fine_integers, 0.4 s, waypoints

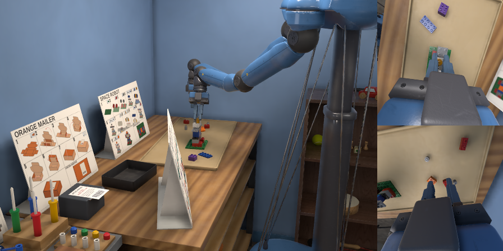R 579 -455 145, 0 0 -100, -2 -100 0, 30. L 515 -135 161, 1 44 -90, 100 -3 0, 14. Base. Camera 251 1839 706, 15 -95 -28, -99 -16 0
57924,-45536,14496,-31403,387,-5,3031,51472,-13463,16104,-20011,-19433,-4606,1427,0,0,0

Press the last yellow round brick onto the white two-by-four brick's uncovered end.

57951,-45479,14511,-31427,392,-68,3031,51395,-13497,15567,-20039,-19428,-4581,24,39,-26,2
